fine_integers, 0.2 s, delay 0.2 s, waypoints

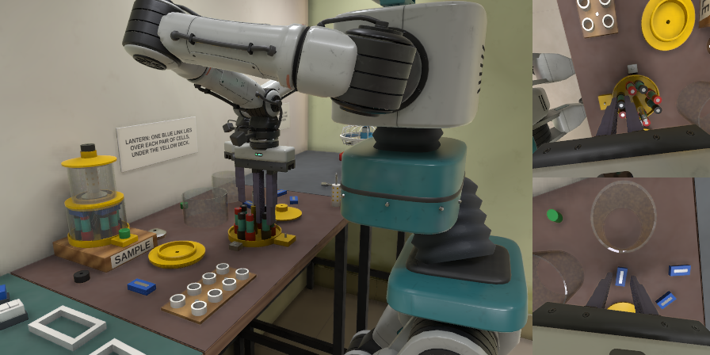R 500 -183 32, 0 -1 -100, -42 -91 0, 42. L 335 12 57, 0 0 -100, 100 0 0, 16. Base. Camera -83 740 367, 48 -84 -25, -87 -49 -2
50037,-18342,3243,30635,-6734,30,4230,33522,1207,5663,22185,22202,53,1601,0,0,0

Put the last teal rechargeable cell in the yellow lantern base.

49985,-18368,1566,30698,-6521,37,4230,33534,1213,5669,22324,22055,43,1400,1,8,-3
